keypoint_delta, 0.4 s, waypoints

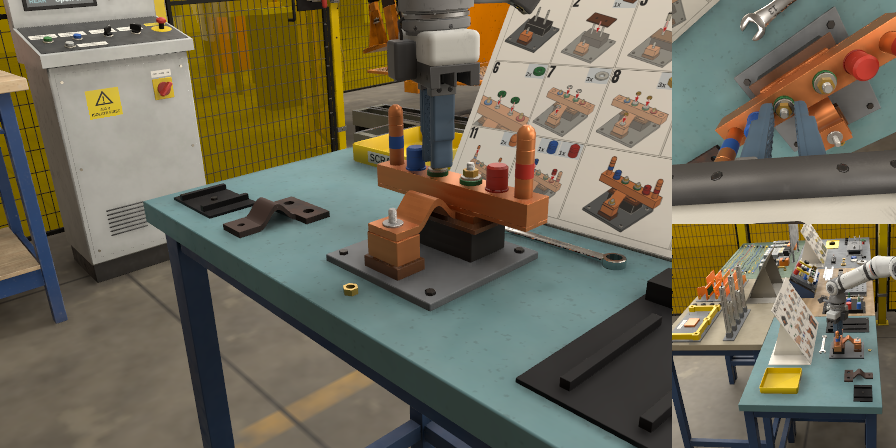R 93 167 613, 0 100 -1, 16 -1 -99, 19. Base. Camera 1120, -2 36 93, 100 6 0

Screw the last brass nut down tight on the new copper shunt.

R485468484482500498521500504 B500500500
